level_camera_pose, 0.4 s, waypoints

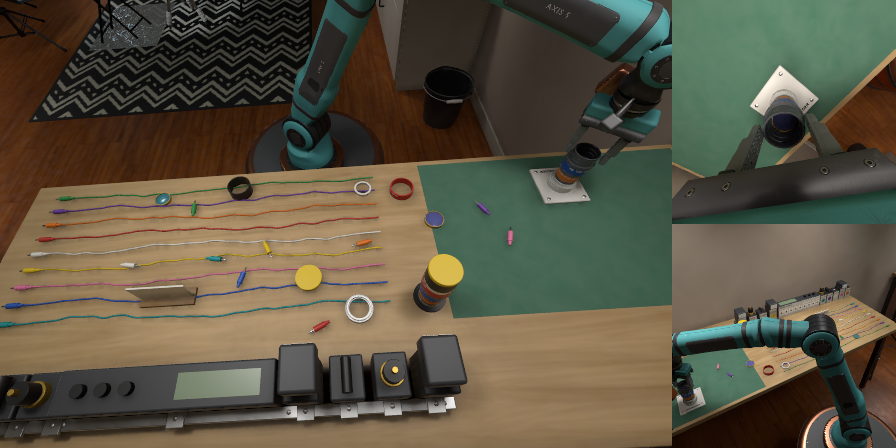R 533 550 507, 0 100 0, -82 0 58, 60. Base. Camera 1432, -4 85 52, 100 5 0
R633637377500600500418500558060 B500500500

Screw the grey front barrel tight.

R633637377500600500413500452060
